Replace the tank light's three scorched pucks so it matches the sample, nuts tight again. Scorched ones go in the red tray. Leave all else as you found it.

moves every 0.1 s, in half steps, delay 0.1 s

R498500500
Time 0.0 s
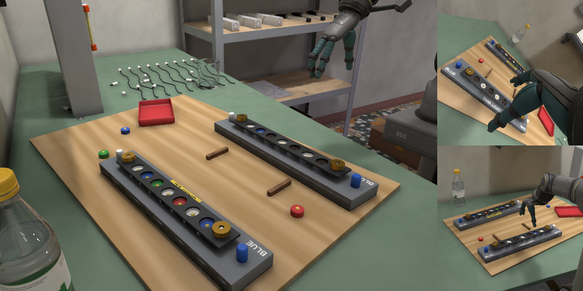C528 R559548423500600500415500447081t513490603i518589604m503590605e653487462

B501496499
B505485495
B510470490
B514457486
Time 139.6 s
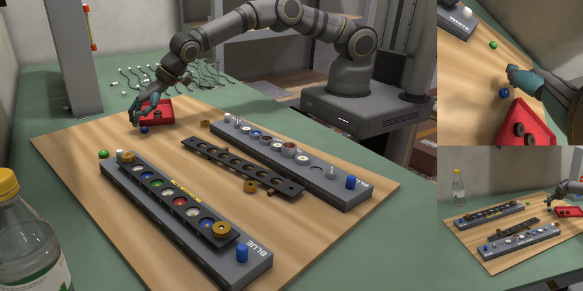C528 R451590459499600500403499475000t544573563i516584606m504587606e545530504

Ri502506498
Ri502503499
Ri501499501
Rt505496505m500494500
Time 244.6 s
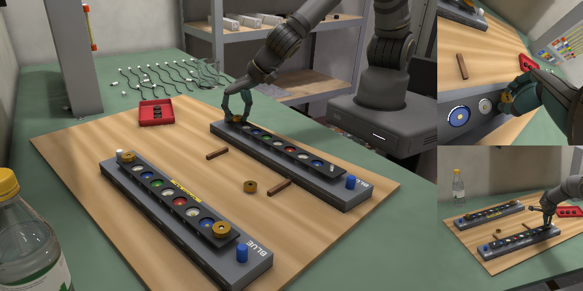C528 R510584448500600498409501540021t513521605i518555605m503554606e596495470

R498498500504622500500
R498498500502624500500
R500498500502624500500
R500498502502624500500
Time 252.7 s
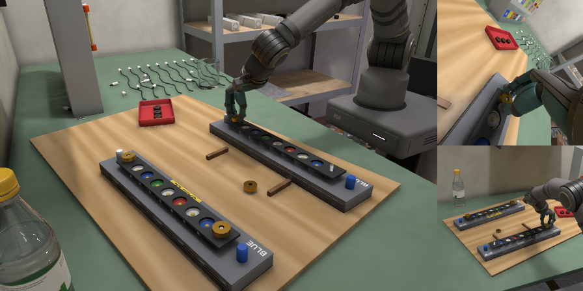C528 R509584448499600500452500588021t512521605i518554606m503554606e590505457

R500498502500568500500
R500498502500568500500
R500498502500568500500
R500498502500568500500
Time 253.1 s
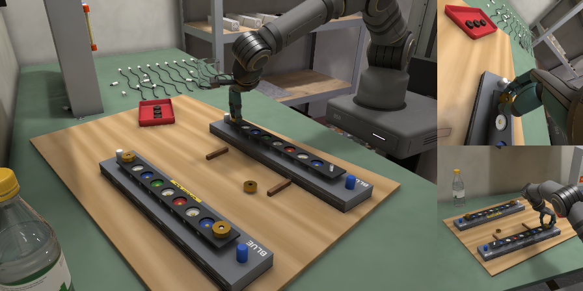C528 R509584449499600500493500600021t512521605i518554606m503554606e583513453

R500498502500568500500
R500498502500564498500
R500498502500544498500
Rt504517496i499489496
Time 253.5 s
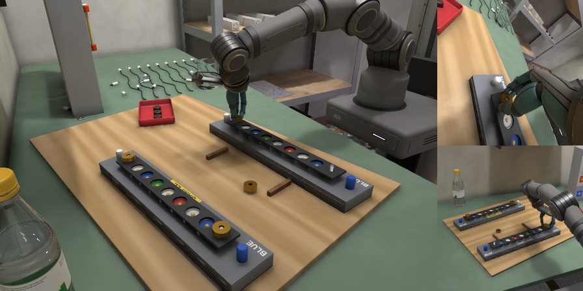C528 R509584449499600501535500594021t511521605i518554606m503554606e574523453

R502498502500506500500t504518495i499488496
Rt505520494i499487495m501493497
R500498500t505523493i499486495m501492497
Rt505524492i498485494
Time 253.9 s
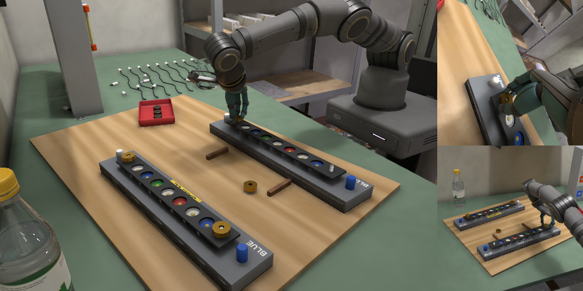C528 R510584449500600501544499590021t511521605i519553606m504554606e572526454

Rm500492497
hold
Rt504518495i499489496m500494498
R500498500498496500500t501506499i500496499m500498499
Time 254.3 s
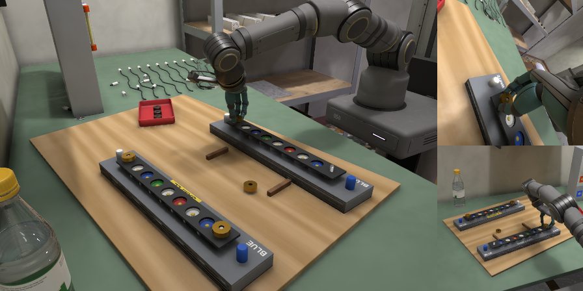C528 R509584449500600501544499590020t511521605i517554605m503554606e572526454

R502498498498492500500t500499500i501500500m501500500
R500498498500482500500t500499500i501501500m501501500
R500498500500470500500t500498500i500501500m501502500
R498498500500446500500t500498500i500502500m500503500
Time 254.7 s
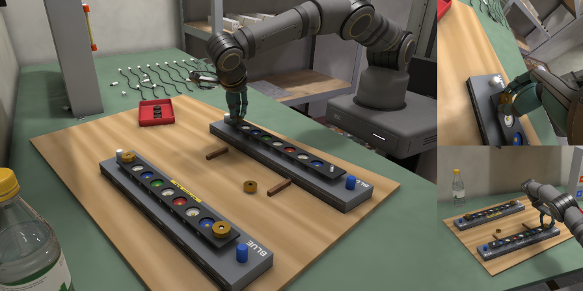C528 R510584448500600500537500593024t511519605i518556606m504556606e573525453

R500498500500420500500t500495499i500506499m500506499
R500498500500398500500t501496499
R500500500500384502500t501499500
R500500500500378502500t501501500i499502500m499501500
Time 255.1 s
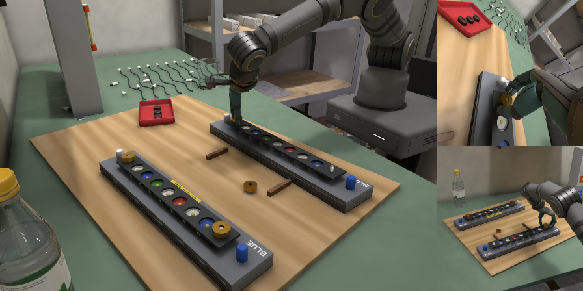C528 R509584448500600500487500599034t511515604i518561605m504562605e582515452

R500500498500376500500
R500500498500376500500t501501500
R500500498500378500500
R502500500500378500500
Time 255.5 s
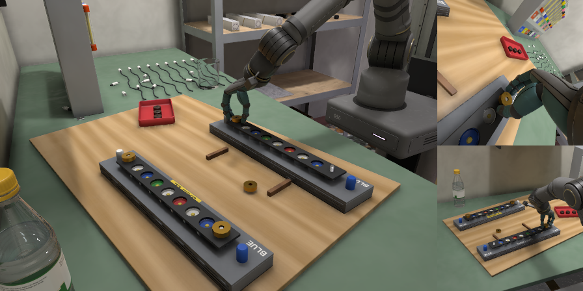C528 R509584448500600500421500561033t512516604i517562605m503562605e594500460

R502500500498384500500
R500498500498420500500
R496498502498462502500
hold
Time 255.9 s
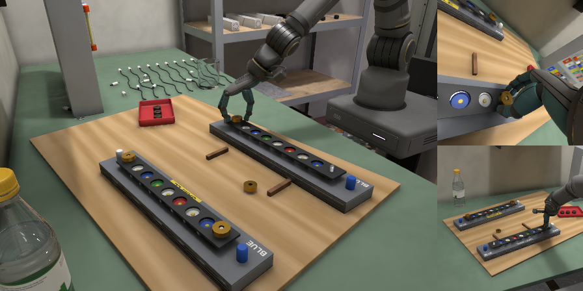C528 R510584448500600500400500503033t513517604i517562605m503562605e597494473

R498500500
hold
Rt500503500i500498500m500497500
R498500500500504500500t500505500i500496500m500495500
R498500500500508500500i500496500m500495500
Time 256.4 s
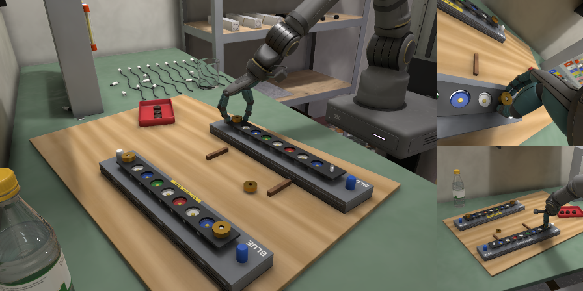C528 R510584448500600499400500502031t513518604i517561605m503561605e597493474

R498500500500518500500t500501500i500496500m500495500
R498500500500528500500t500499500i500496500m500495500
R498500500500542500500i500496500m500495500
R500500502500554500500i500496500m500499500
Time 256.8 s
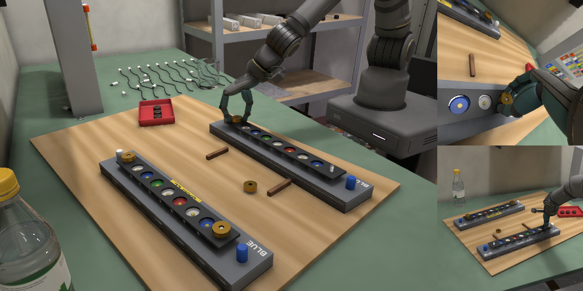C528 R509584448500600499401500514025t512518605i517556605m503555606e597494471

R500500502500562500500t500501500i501500500m500498499
R500500502500564500500t501509498i500496499m500496498e486520467
R500500502500564500500t502517496i500491497m500493497
R500500502500564500500
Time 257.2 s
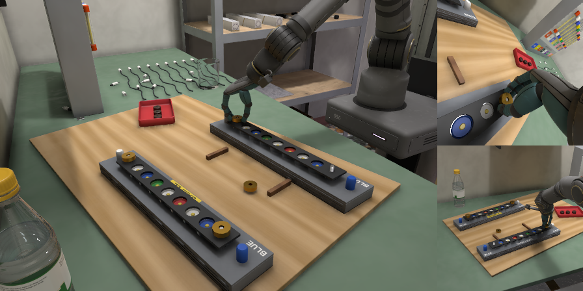C528 R509584448499600499413500550023t512519604i518554605m503555606e596497465

R500500502500564498500m501493498
R500498502500564498500m501492497
R500498502500564500500t504517496i499492498
R500498502500564500500t505519494i499491497m500490496
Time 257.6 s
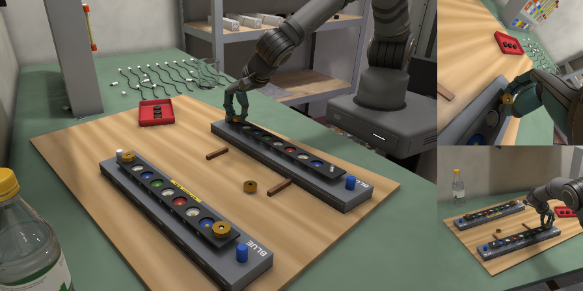C528 R509584448500600500440500580021t510521604i519552604m504555606e592502459

R500500500500562500500t506521494i499490497m500489496
R500500500500560500500
R500500502500500500500t507520494
Rt508520494i498492497m500487495
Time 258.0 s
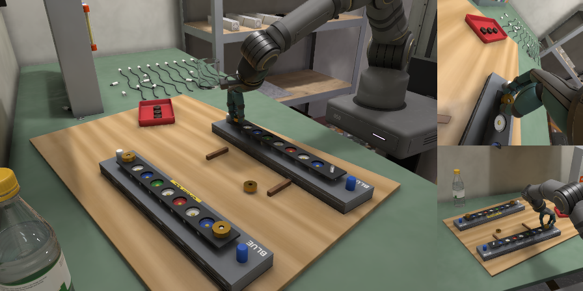C528 R509584448499600500474500596019t508522604i519550604m504556606e587509454

hold
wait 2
Rt507520494i500493497m501489496
R498498500t503510498i500496499m501495498
Rt500499500i499500500m499500500
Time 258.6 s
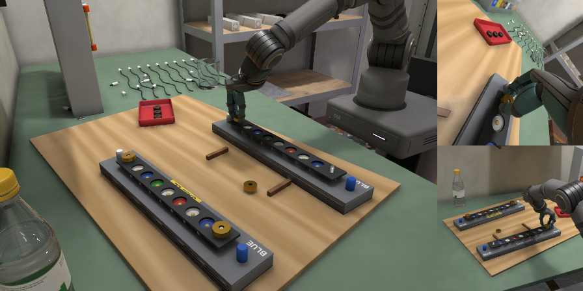C528 R510584448499600500461500592019t511521604i518551604m503555606e589507455

Ri500501500m500501500
R500498500t500499500i500501500m500501500
Rt501499500i500502500m500502500
R500494502t501497500i500503500m500503500
R500486502t502492500i500512500m500510499
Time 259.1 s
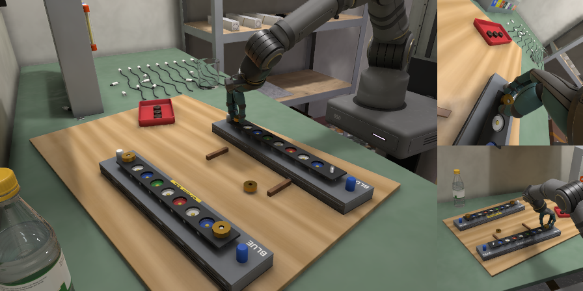C528 R509584448499600500461500592024t510519604i518553605m503558606e589507455

R500478500i500513500
R501470488500496500500
R500466472500488500500t501498500i500504500
R503474450500468500500m501500500
